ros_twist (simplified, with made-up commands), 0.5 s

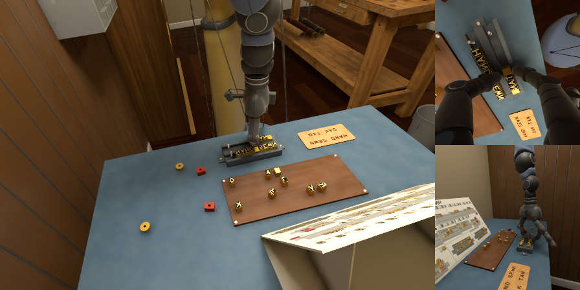R 209 -649 51, 0 0 -100, -16 99 0, 74, tips 0 -24 173, 15 19 179, -15 125 156. Base. Camera 353 -1179 528, -34 65 -68, 92 38 -10

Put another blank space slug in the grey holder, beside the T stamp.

twist: {linear: {x: 0.000, y: 0.000, z: 0.000}, angular: {x: 0.00, y: 0.00, z: 0.00}}
gripper: {position: 0.074}
thumb: {thumb_x: 0.000, thumb_y: 0.017, thumb_z: 0.003}
index: {index_x: 0.000, index_y: 0.003, index_z: -0.003}
middle: {middle_x: 0.000, middle_y: 0.000, middle_z: 0.000}
cmd_vel: {linear: {x: 0.000, y: 0.000}, angular: {z: 0.000}}
